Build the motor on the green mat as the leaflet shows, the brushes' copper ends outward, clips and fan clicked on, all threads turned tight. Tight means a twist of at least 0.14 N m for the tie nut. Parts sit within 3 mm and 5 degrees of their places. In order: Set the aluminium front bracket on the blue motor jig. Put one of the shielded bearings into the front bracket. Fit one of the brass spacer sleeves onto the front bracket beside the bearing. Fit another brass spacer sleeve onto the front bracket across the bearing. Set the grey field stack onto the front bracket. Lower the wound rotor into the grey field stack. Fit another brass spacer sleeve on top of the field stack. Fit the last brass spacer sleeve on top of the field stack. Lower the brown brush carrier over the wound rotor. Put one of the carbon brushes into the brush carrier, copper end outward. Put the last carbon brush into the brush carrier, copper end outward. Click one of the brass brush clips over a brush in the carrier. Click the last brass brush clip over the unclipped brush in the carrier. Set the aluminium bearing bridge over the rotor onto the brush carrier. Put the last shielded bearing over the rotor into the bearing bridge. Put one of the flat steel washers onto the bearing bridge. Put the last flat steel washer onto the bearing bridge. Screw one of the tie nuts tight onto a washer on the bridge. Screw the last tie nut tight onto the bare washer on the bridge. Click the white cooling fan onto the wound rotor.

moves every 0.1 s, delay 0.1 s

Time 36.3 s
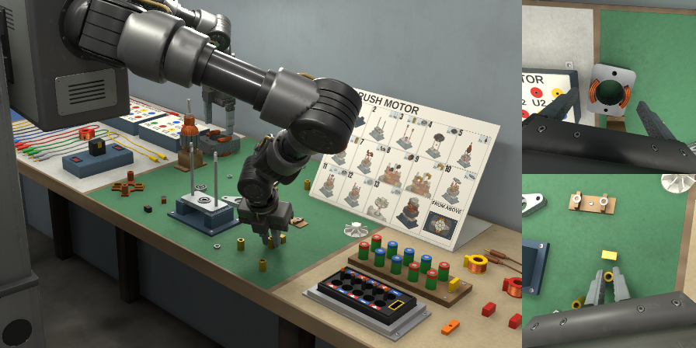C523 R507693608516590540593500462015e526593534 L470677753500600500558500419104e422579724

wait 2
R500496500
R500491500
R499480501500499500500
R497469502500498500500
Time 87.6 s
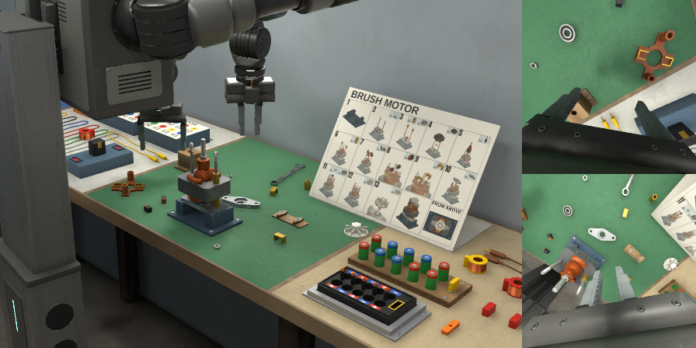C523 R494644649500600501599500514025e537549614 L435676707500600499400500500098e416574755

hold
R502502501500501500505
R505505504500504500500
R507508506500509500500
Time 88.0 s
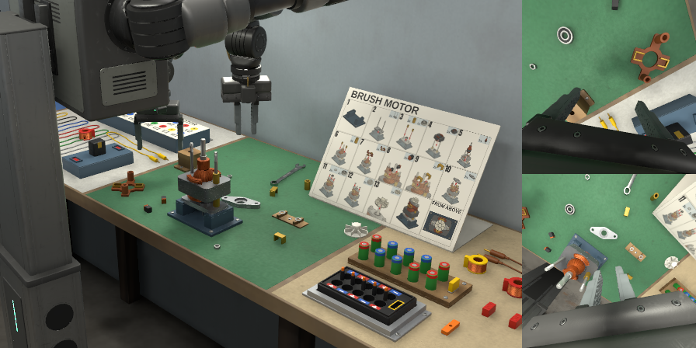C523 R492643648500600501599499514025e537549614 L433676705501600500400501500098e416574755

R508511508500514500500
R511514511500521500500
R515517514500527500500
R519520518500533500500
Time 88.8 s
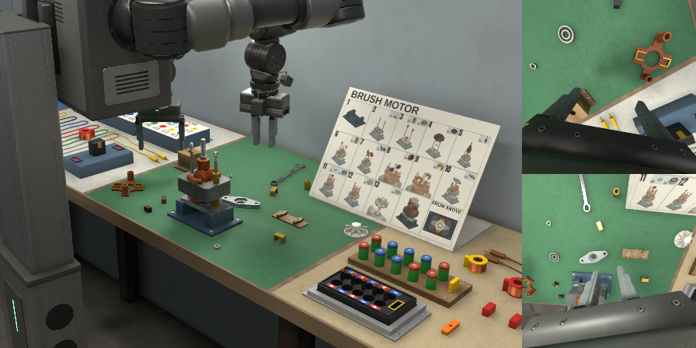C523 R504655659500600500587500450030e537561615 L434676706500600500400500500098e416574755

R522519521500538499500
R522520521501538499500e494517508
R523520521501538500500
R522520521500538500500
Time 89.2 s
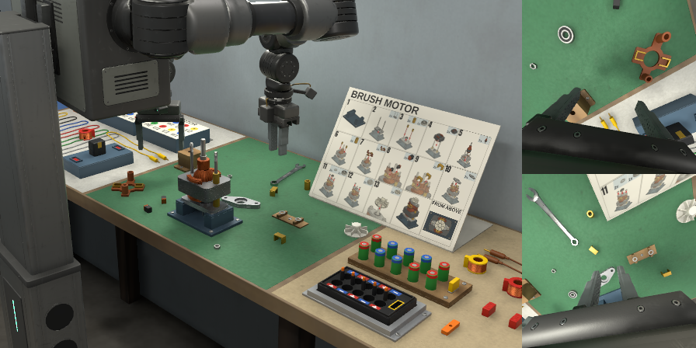C523 R512663667501600500550499413030e535568618 L434676706500600500400500500098e416574755

R522519521500539500500
R521519522500538499500
R522520522500538499500
R521522521500537499500
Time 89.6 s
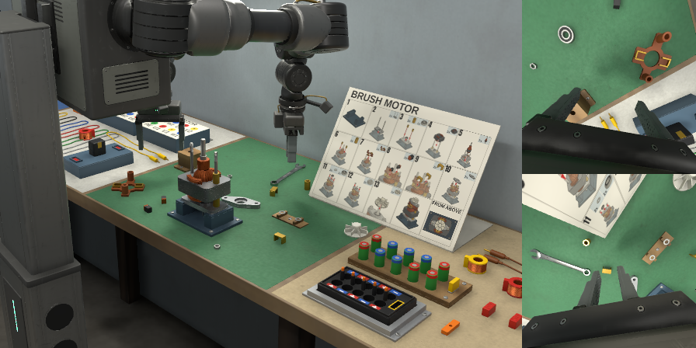C523 R521671675500600499499499400030e531576622 L434676706500600500400500500098e416574755

R520524519501535499500
R516525516501529500500
R513523513501523500500
R509517509500516499500
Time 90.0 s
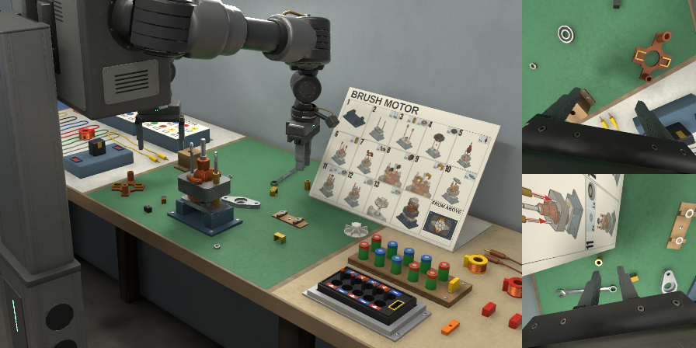C523 R528679682500600499457499410030e523585629 L434676706500600500400500500098e416574755

R505510506500509499500
R502505503500504499500
hold
hold
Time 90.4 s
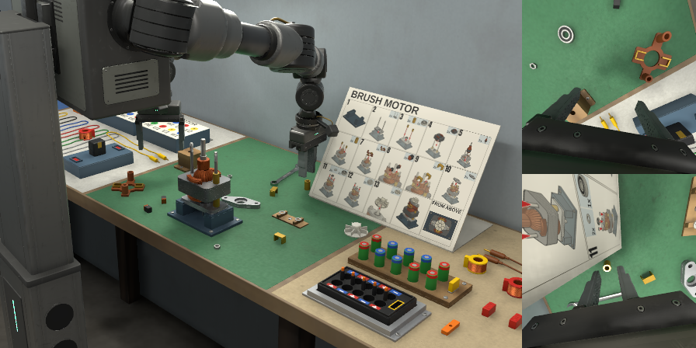C523 R531685686500600499440499420030e516589634 L434676706500600500400500500098e416574755

hold
hold
hold
R502507501
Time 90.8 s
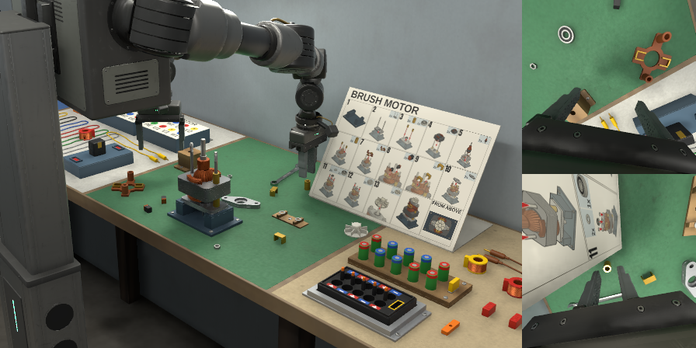C523 R532685686500600499440499420030e516589634 L434676706500600500400500500098e416574755

R503514501
R502519500
R501517500
R500511501
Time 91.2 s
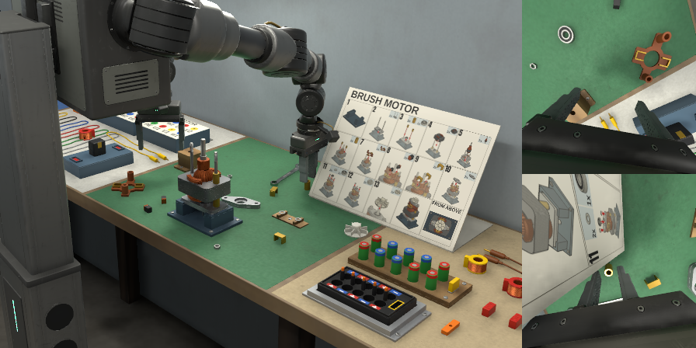C523 R532690686500600499440499420030e512592636 L434676706500600500400500500098e416574755

Re498502500
hold
R501500499500500500482
hold
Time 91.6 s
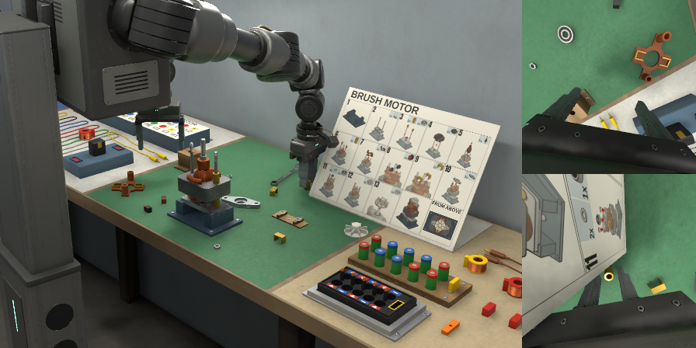C523 R532692686500600499440499420030e509594638 L434676706500600500400500500098e416574755

hold
hold
hold
hold
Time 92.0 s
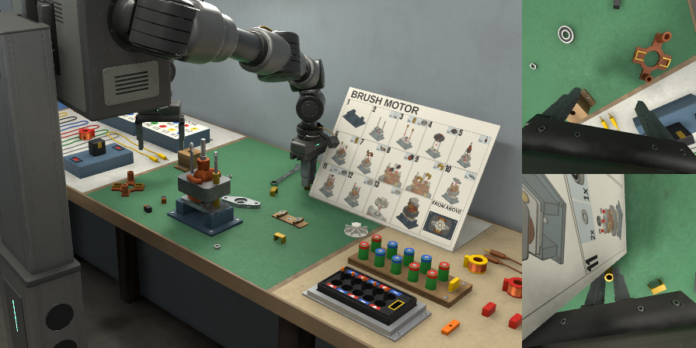C523 R532692686500600499440499420015e509594638 L434676706500600500400500500098e416574755

hold
hold
R499497499
R498494499 L500500500
R494487497
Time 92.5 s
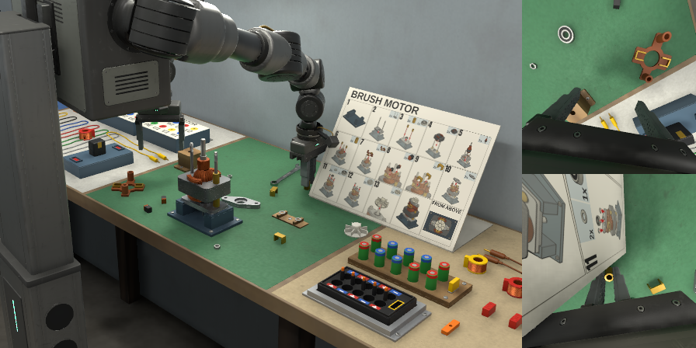C523 R532692686501600499440499420015e510594637 L434676706500600500400500500098e416574755

R488482494
R480475489
R472472486
R465469483
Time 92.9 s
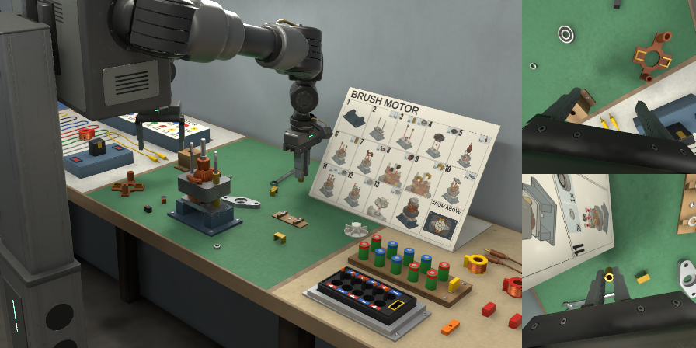C523 R528686684501600499440500420015e520589631 L434676706500600500400500500098e416574755

R459468481e520480484
R457469480e515470492
R455469479e509461501
R455470478e504459505
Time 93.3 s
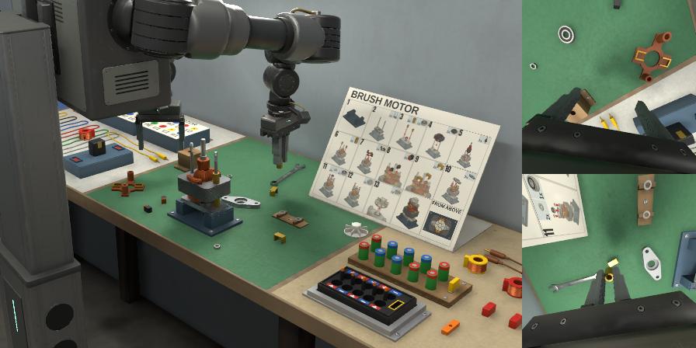C523 R511672676501600500440501420015e529581624 L434676706500600500400500500098e416574755

R455469478e500461507
R456470478e496465509
R456470478e493468510
R456469478e487463514
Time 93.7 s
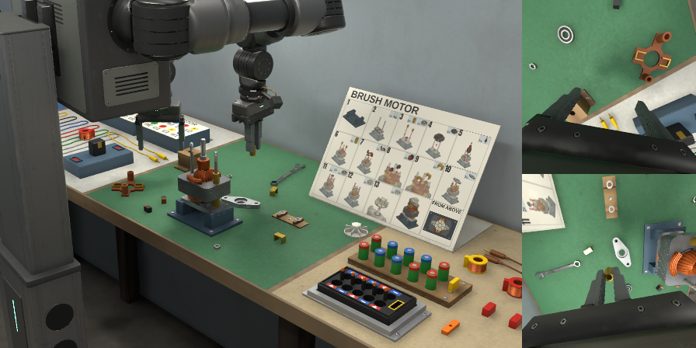C523 R494660668501600500440500420015e529566626 L434676706500600500400500500098e416574755

R455470478e485467515
R455469478
R456470479e478471517
R458475480e474469519
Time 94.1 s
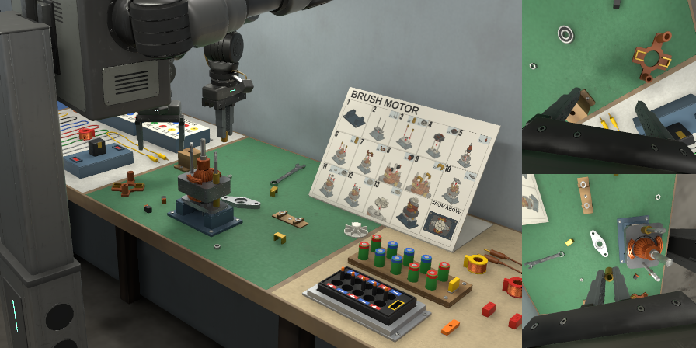C523 R477647659501600500440500420015e525554631 L434676706500600500400500500098e416574755

R460482480e473475519
R464491483499500500500
R471499486
R480505491
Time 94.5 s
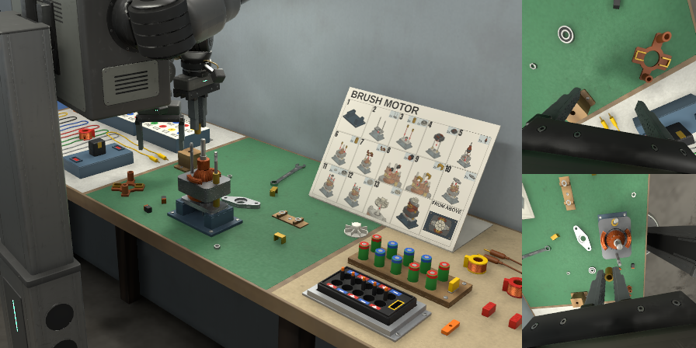C523 R462641652501600499440500420015e515544638 L434676706500600500400500500098e416574755

R488506494
R495504497
hold
hold
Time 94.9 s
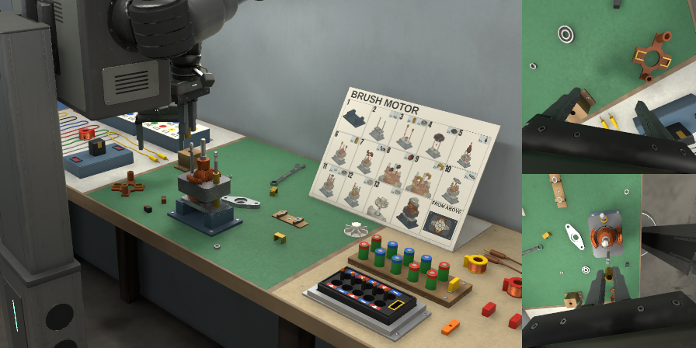C523 R458643650501600499440500420015e510546642 L434676706500600500400500500098e416574755

hold
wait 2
R501501499
R503501498
R504502497
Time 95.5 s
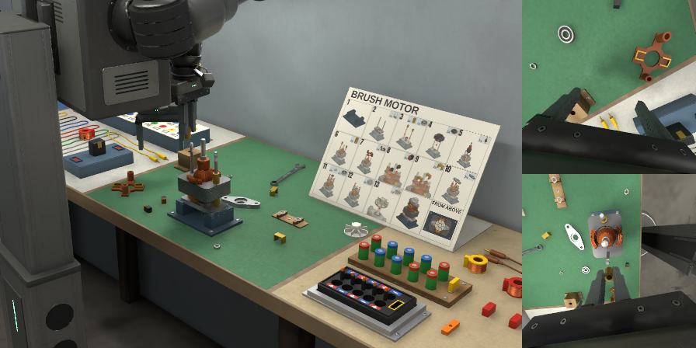C523 R458643650501600499440499420015e510547642 L434676706500600500400500500098e416574755

R504502496
R504503496
R503503497
R502504498
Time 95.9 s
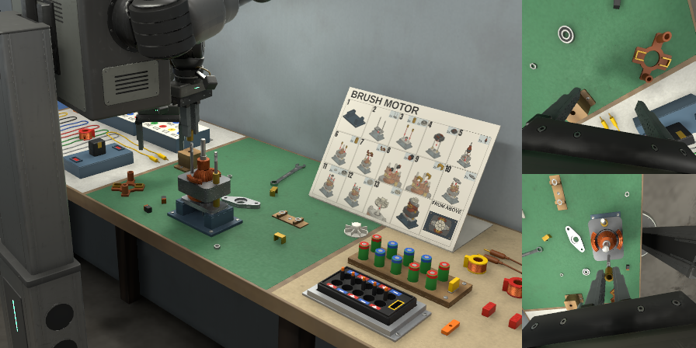C523 R459644649501600499440500420015e512547641 L434676706500600500400500500098e416574755

R501505499
R501506500
R500505500
R500504500
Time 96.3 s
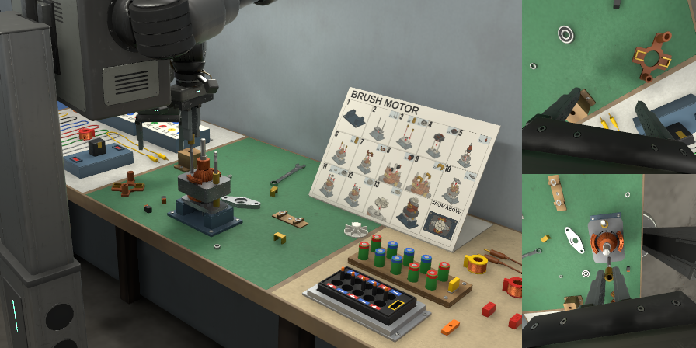C523 R460646648501600499440499420015e512549641 L434676706500600500400500500098e416574755

hold
R500501500
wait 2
R500506499
R500513499
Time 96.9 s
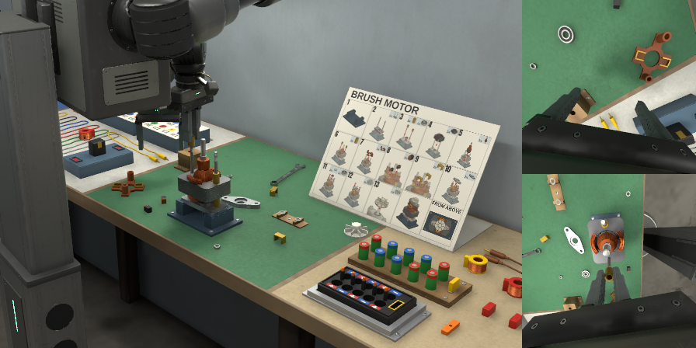C523 R460647648501600499440499420015e512550641 L434676706500600500400500500098e416574755

R500523500
R500529500
R500532500
R500531499
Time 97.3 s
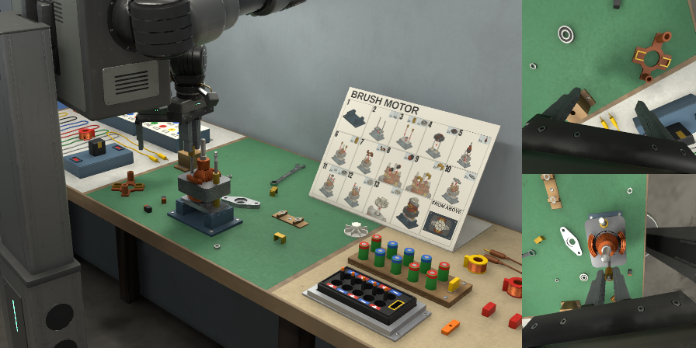C523 R460655648501600499440499420015e512558642 L434676706500600500400500500098e416574755

R500523500
R500514500
Re498503501
R500502499500500500510
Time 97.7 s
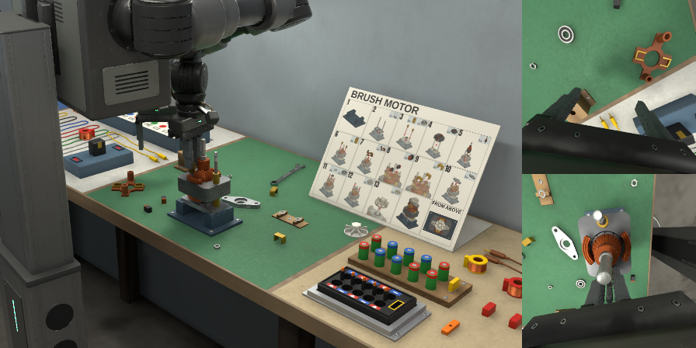C523 R460664648501600499440499420015e512567642 L434676706500600500400500500098e416574755

hold
hold
R500499500
hold
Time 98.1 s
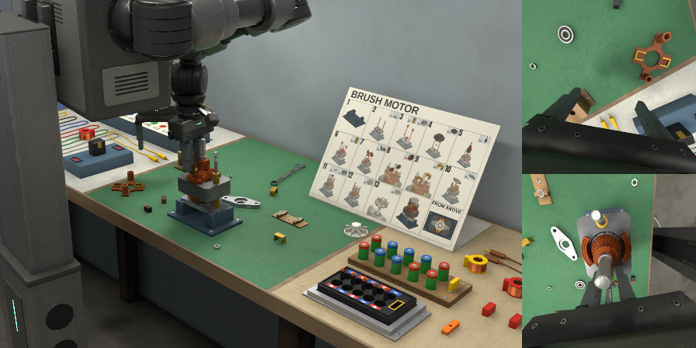C523 R460666648501600499440499420025e512567643 L434676706500600500400500500098e416574755

R499499500
hold
hold
hold
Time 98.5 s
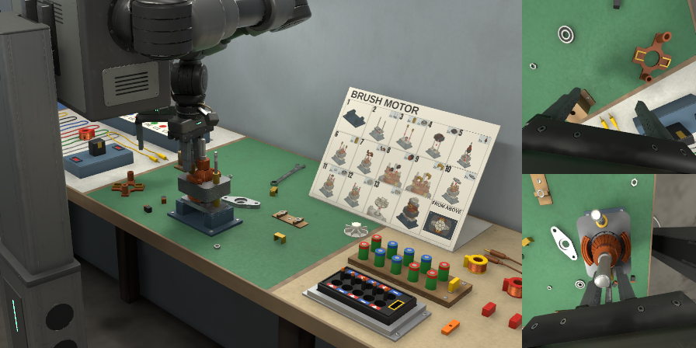C523 R460665648501600499440499420025e512567643 L434676706500600500400500500098e416574755

R500494500
R500487500
R500475500
R500465499
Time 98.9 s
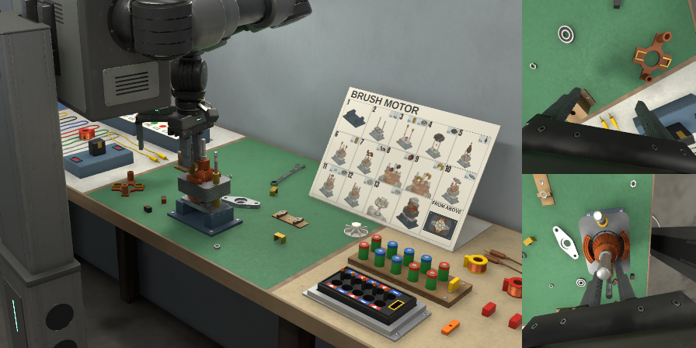C523 R460662648501600499440499420025e512565643 L434676706500600500400500500098e416574755

R500458500
R500459500e499460496
R500469500
R500480499
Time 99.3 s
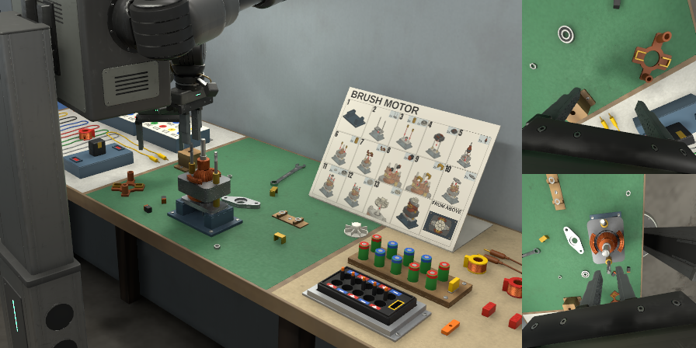C523 R460646648501600499440500420025e512551642 L434676706500600500400500500098e416574755

R500491499
hold
hold
hold
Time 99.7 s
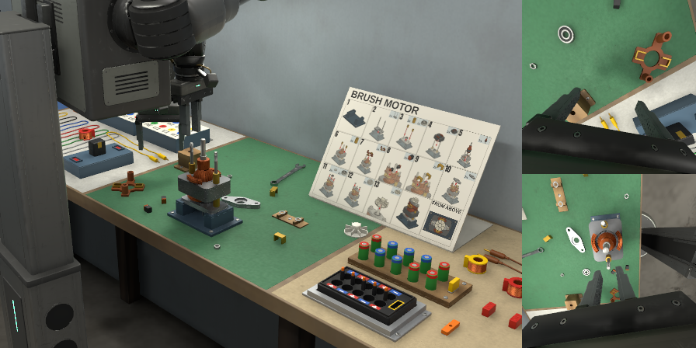C523 R460643648501600499440499420025e512546641 L434676706500600500400500500098e416574755

R500500500
B496500500
B484500500
B467500500
B455500500
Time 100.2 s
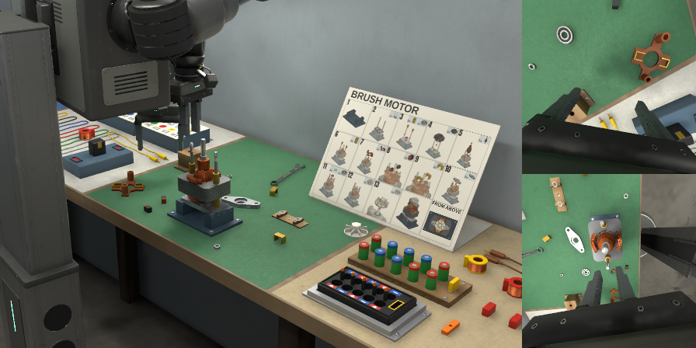C523 R459643648500600498440499420025e511546639 L433676705500600500400500500098e414574754

B453500500
B461500500
B476500500
hold
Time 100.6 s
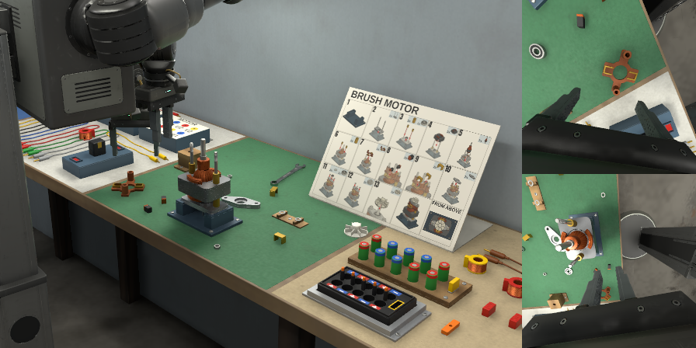C523 R442642635501600499440500420025e496546628 L416675693501600500400501500098e399574743

hold
hold
hold
hold
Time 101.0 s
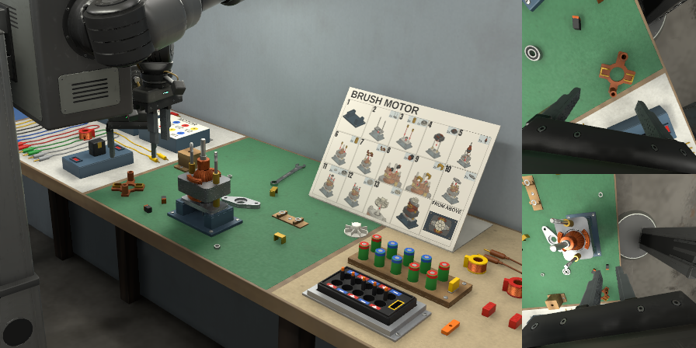C523 R443643635501600498440499420025e495546627 L417676693500600500400500500098e398574741

hold
hold
hold
hold
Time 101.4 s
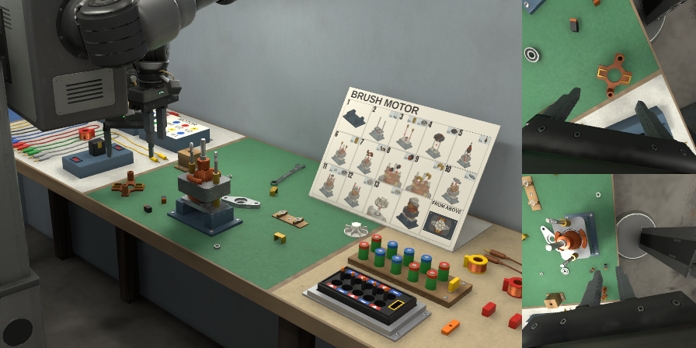C523 R441643634501600499440500420025e495546627 L415675692501600500400501500098e398574741

hold
hold
R500501497500499500500 L497499496
R504503498500497500500 L498501495
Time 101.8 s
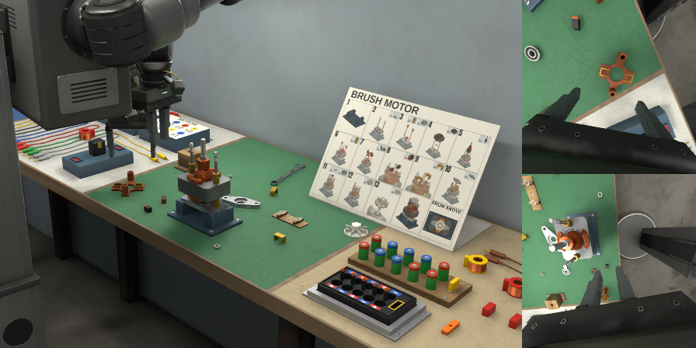C523 R442643635501600498440499420025e495546627 L417676693500600500400500500098e398574741

R513508497500493500500 L497506491
R521513495500489500500 L496511487e505518495
R530519489500483500500 L494516484e502529493
R537521485500478500500 L493517483
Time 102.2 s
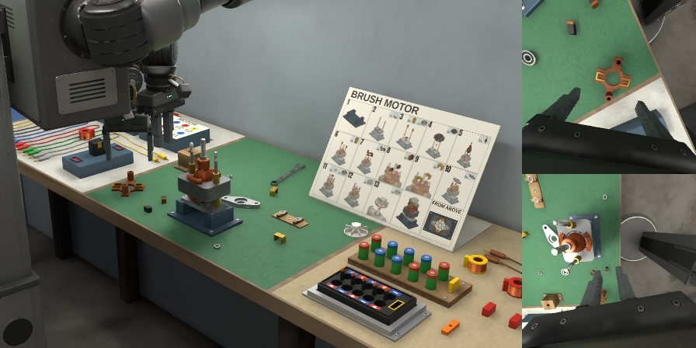C523 R446646634501600498447499415025e498548625 L415678689500600500400500500098e400577740

R543523479500472500500 L494514486
R546524475500469500500 L496509490
R545527469500466500500
R542527466500465500500 L500502498
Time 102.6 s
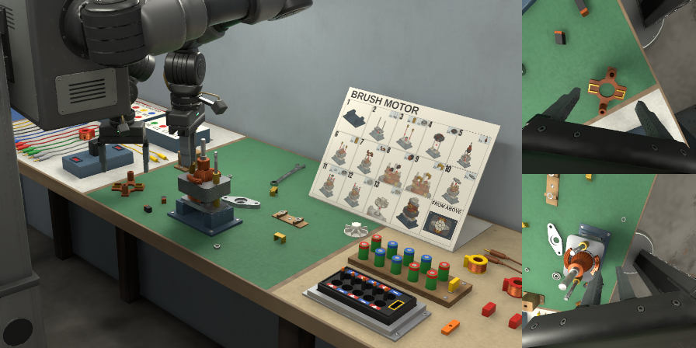C523 R460653628501600499474499403025e512556612 L413683684500600500400500500098e401586738

R537526461500464500500e532522448 L500500499500500499500
R532526457501464500500e528520445
R526525454501464500500e524521443
R521524453500465500500e520525441
